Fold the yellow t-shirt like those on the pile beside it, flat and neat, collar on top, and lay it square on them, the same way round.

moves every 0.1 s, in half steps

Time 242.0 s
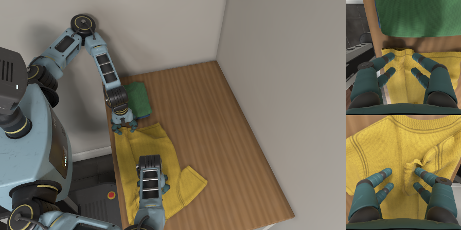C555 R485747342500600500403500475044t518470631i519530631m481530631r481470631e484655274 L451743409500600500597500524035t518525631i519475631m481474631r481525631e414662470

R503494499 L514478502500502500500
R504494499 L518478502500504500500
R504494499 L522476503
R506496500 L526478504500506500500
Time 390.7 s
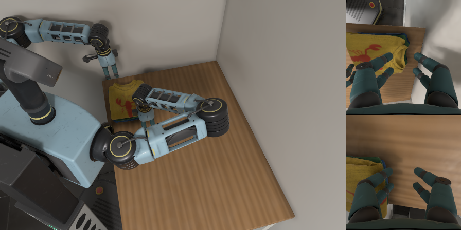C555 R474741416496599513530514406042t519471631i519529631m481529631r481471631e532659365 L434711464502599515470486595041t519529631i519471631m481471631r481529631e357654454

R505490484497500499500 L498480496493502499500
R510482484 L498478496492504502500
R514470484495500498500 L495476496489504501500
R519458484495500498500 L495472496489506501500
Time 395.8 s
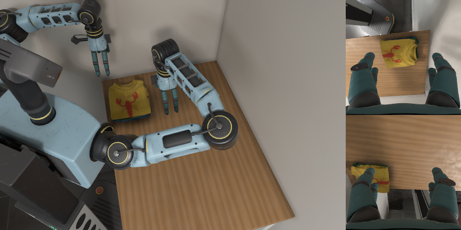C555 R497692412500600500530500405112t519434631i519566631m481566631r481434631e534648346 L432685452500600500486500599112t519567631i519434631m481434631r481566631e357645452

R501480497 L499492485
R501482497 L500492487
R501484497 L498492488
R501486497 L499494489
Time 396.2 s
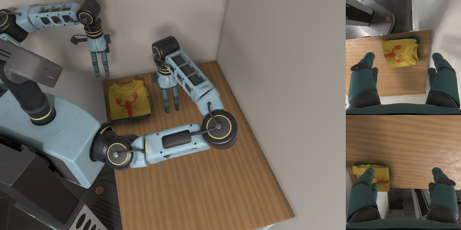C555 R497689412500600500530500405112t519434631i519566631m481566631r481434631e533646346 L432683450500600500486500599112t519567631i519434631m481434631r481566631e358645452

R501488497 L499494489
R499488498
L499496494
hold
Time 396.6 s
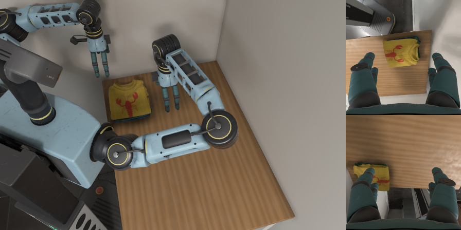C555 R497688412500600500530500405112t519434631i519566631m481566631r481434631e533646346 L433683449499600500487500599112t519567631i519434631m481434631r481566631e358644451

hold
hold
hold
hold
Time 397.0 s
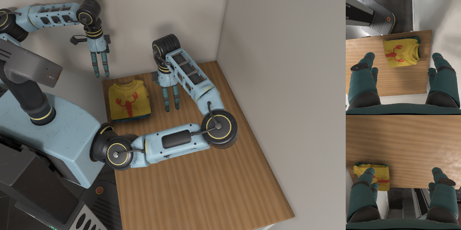C555 R497688412500600500530500405112t519434631i519566631m481566631r481434631e533646346 L433683448499600500487500599112t519567631i519434631m481434631r481566631e358644451

hold
hold
hold
hold
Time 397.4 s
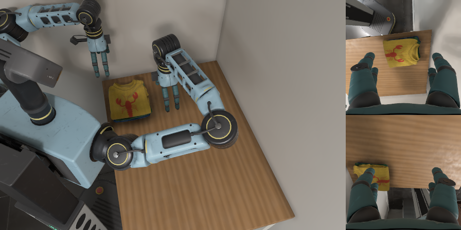C555 R497688412500600500530500405112t519434631i519566631m481566631r481434631e533646346 L433683448499600500487500599112t519567631i519434631m481434631r481566631e358644451

done
